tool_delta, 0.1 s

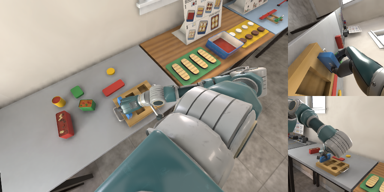R -105 611 253, -43 81 40, -81 -16 -56, 16, tips 15 31 124, 24 61 125, 6 61 125, -10 43 56, -22 41 51. Base. Camera 686, 0 88 47, 100 0 0

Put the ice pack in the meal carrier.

R501503504507503496485t502521493i498489496m500490496r500499500l501500500
